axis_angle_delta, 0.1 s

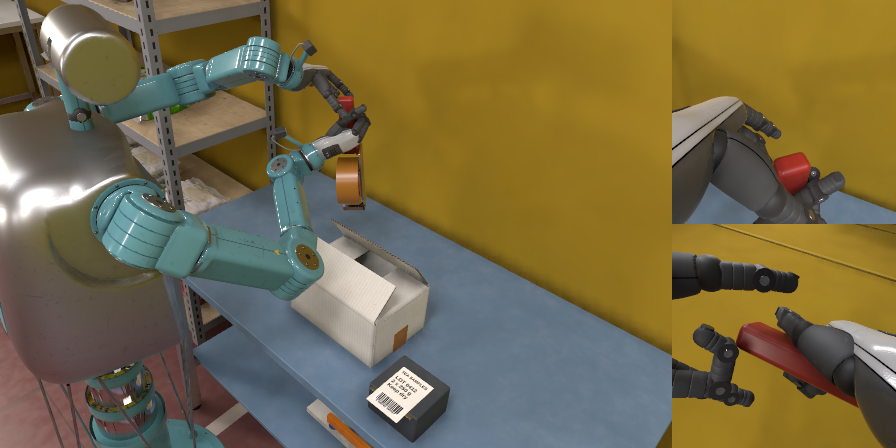R 630 -60 1226, 79 36 49, 34 -93 14, 0, tips 65 96 79, 22 43 78, 5 45 71. L 582 -75 1253, 52 -53 -67, -71 -70 0, 69, tips 15 10 123, 15 -104 124, 6 -43 74. Base. Camera -137 -955 1707, 52 65 -56, 79 -61 2

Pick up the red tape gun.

right position: 0.0 0.0 0.1; rotation: -0.66 0.75 -0.01 0.5; thumb: 0.0 0.0 0.0; index: 0.0 -0.1 -0.6; middle: 0.0 0.1 -0.6
left position: -0.6 0.7 0.8; rotation: 0.70 -0.09 -0.71 0.4; gripper: 6.9; thumb: 0.0 -0.1 0.0; index: 0.0 0.0 0.0; middle: 0.0 0.0 0.0
